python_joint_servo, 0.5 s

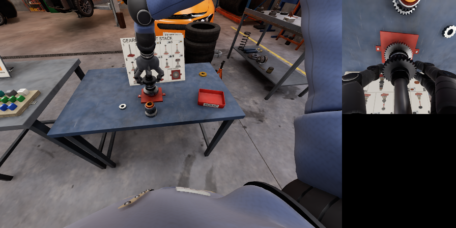R joints 123 15 -113 113 -62 5 92, 729 83 127, 32 10 -94, -10 99 7, 75, tips 0 -49 177, 15 48 178, -15 48 178. Torso joints 495. Base. Camera 133 -8 526, 63 -4 -77, -6 -100 0
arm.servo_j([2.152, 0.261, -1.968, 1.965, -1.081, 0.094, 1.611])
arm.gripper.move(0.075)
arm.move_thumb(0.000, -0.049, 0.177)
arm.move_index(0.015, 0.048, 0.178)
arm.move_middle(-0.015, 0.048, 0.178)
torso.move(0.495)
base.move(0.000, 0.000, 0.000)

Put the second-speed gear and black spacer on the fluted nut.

arm.servo_j([2.258, 0.279, -1.912, 1.928, -1.130, 0.233, 1.582])
arm.gripper.move(0.060)
arm.move_thumb(0.000, -0.021, 0.171)
arm.move_index(0.015, 0.026, 0.175)
arm.move_middle(-0.015, 0.026, 0.175)
